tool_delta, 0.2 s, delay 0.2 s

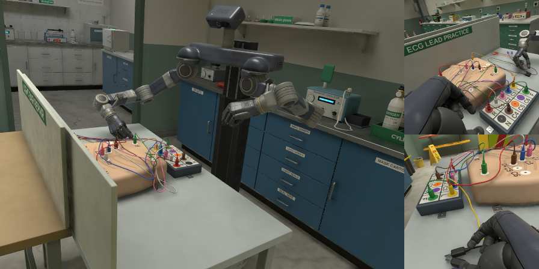R -300 550 1465, 69 71 14, 20 0 -98, 11, tips 15 28 124, 15 65 126, 6 44 74, -10 40 66, -22 39 59. L 136 331 1119, -26 85 46, 96 21 17, 11, tips 15 -28 125, 15 -65 126, 7 -43 74, -10 -41 66, -21 -39 60. Base. Camera 590, 3 33 94, 100 -10 0

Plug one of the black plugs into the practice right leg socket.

R496498503501501501501t499500500i500500500m500500499r500500500l500500500 L500500500500500500501t500499500i500500500m500500500r500500500l499500500 B500500500
